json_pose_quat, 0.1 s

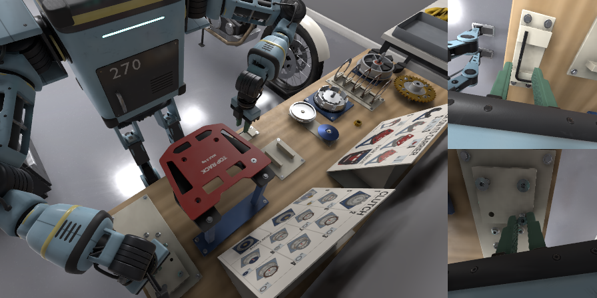R 551 -280 53, -1 1 -100, 26 -97 -1, 15. L 319 248 61, 1 -1 -100, 100 -1 1, 31. Base. Camera 717 -216 771, -42 39 -82, 63 77 5
{"right": {"position": [0.551, -0.280, 0.053], "rotation": [0.004, -0.991, -0.130, 0.003], "gripper": 0.015}, "left": {"position": [0.319, 0.248, 0.061], "rotation": [0.006, 0.710, 0.704, 0.002], "gripper": 0.031}, "base": [0.000, 0.000, 0.000]}

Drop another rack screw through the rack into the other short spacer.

{"right": {"position": [0.551, -0.280, 0.060], "gripper": 0.000}, "left": {"position": [0.318, 0.248, 0.061]}}
